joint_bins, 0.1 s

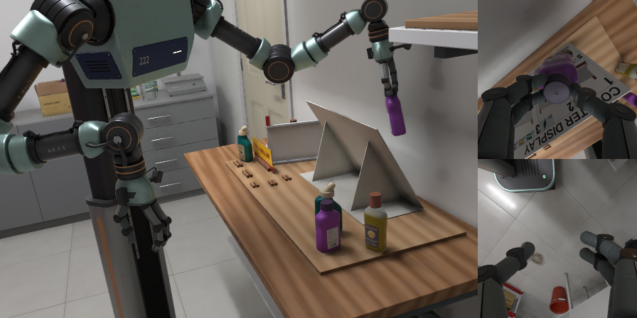R joints -36 38 139 29 -95 28, 234 -300 214, 0 0 -100, 100 0 0, 57, tips 0 -37 145, 12 36 146, -12 36 146. L joints 40 27 80 23 -110 88, 608 425 374, 19 2 -98, 6 -100 -1, 25, tips 0 22 145, 12 -20 146, -12 -20 146. Torso joints 917. Base. Camera 830 -921 667, -46 82 -34, 88 45 -10

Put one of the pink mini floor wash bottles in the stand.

128 129 128 128 128 128 115 128 128 128 128 128 128 128 128 128 128 128 128 128 128 128 20 128 128 128 128 128 128 128 128 128 128 128 131 141
